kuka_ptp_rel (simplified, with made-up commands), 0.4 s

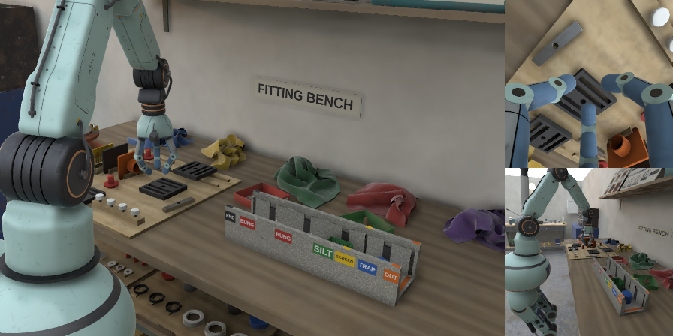R joints -25 23 111 -4 41 -77, 410 191 114, 0 -1 -100, -26 96 -1, 32, tips 0 -24 147, 20 12 146, -21 12 146. Torso joints 305. Base. Camera -448 -729 616, 76 54 -37, 59 -81 2

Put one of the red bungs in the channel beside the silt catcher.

PTP_REL {A1 -11.34, A2 7.29, A3 -10.85, A4 -1.05, A5 4.08, A6 8.99}
GRIP(31.9)
